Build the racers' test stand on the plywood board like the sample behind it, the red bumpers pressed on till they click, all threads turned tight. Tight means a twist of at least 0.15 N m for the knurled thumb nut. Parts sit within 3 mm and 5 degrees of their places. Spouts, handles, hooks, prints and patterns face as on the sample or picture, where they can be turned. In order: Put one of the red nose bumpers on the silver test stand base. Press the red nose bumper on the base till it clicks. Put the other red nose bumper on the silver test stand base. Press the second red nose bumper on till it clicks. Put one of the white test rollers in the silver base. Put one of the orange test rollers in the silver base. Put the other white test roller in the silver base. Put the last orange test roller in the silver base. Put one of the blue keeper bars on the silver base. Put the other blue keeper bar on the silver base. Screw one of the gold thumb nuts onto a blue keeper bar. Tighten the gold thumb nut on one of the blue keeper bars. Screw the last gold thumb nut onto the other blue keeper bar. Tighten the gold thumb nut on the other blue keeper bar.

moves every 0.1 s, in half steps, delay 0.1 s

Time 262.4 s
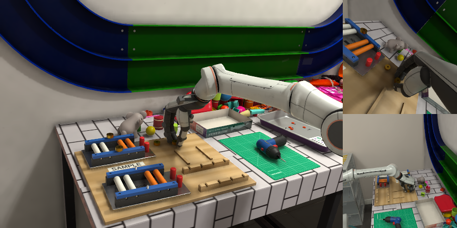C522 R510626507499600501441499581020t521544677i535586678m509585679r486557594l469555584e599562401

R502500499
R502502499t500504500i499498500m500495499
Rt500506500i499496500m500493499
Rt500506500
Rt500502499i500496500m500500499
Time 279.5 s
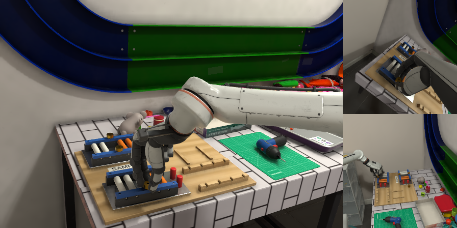C522 R492616421500600500454500589011t518551676i534582677m509586678r486560580l469559572e613553371

R502504501501548498500
R502504501501522498500
R505504503499508498500
hold
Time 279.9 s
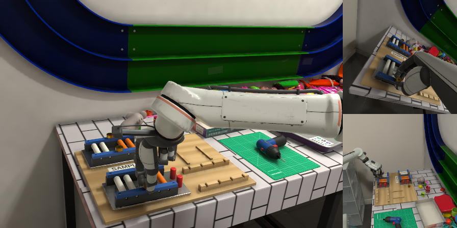C522 R491616421500600500474500597012t518551676i534582677m510587678r486561580l469559572e607554372

Rt510522492m499486494
R504504501499516498500
R504504501499538498500t511523492
R504504501499538498500
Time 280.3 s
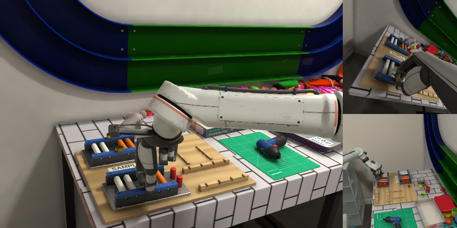C522 R491616421500600500486500599012t518551676i534582677m510587678r486561580l469559572e603555372

R504504501499522498500
hold
Rt513523493m498484494
Rt513521493m498485494
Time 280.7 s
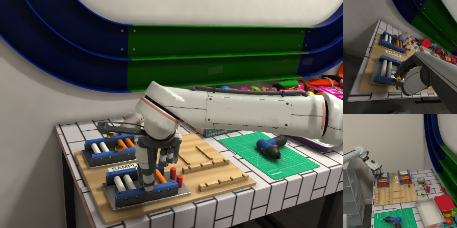C522 R491616421501600500494500600012t517551676i534581677m510588679r486561580l469559572e600555373

R505502503t506510497i499496498m499493497
R507500502t500500499i500501500m501500500
R507496502t500499500m500501500
R504492501t500499500i500502500m500502500
R504484501t501498500i500503500m500502500
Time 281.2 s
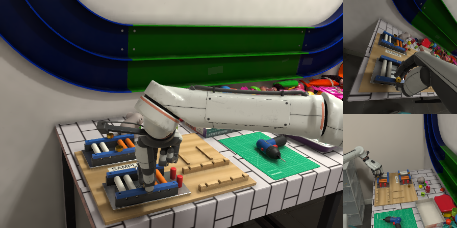C522 R491615421501600500495500600016t516549676i535583677m510589679r486561580l469559572e600556373

R507476502t501497500i500504500m500503500
R504476501t502493500i499507500m500504499r500500504l500499502
Rt503494501i499506501m499501500r500499506l501497508
Rt503496501m499500500r500495507l501498505
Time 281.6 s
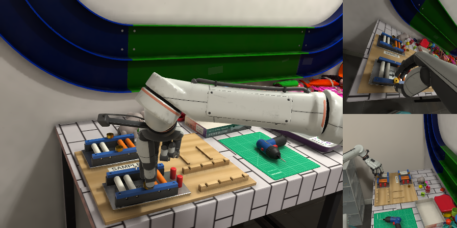C522 R492612421501600500496500600027t518543676i534590677m510593678r486560583l469558575e600556373

Rt503498501m499499500r500497508l501498508
Rt502500500r500500505l501499506
R503490511500496500500t501499500i500501500r500501505
R505478530500492500500r500500503
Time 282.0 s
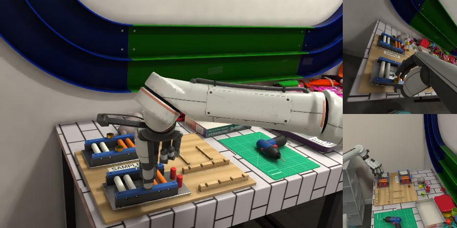C522 R492611422501600500494500600028t521542677i534591678m509592678r486558591l470556583e600556373

R505476557500486500500l500500501
R504486582501482502500r500499502
R505494599501480502500
R506496605501480502500
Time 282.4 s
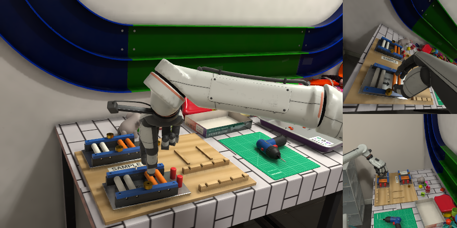C522 R492608438502600500482501598030t521541677i534592678m509592678r486557594l469556584e600556376

R508498602501480502500
R508498604503480503500
R506498603503480503500
R506498603503480503500
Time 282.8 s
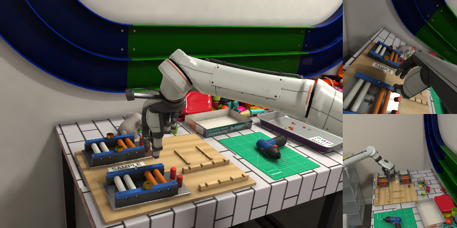C522 R493608460501600500467501594030t521541677i534592678m509592678r486557594l469556584e598557383

R506500605502480501500
R506498605503480503500
R506498605503480503500
R507498607503480503500
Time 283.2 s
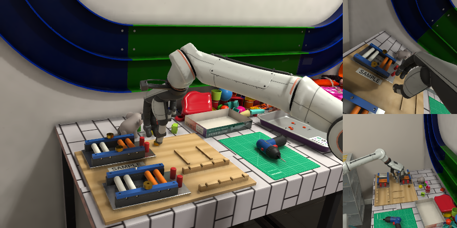C522 R493608482501600500453500588030t521541677i534592678m509592678r486557594l469556584e594561393

R507512600503480503500
R507530592502480501500
R505546565501486502500
R501554531
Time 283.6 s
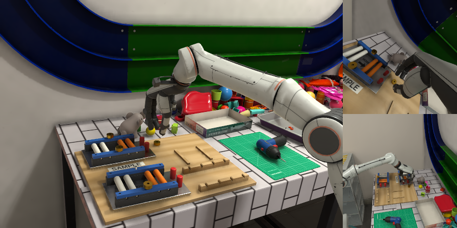C522 R494614501501600500441501581030t521541677i534592678m509592678r486557594l469556584e589567405

R500542508
R500520500
hold
R501498498
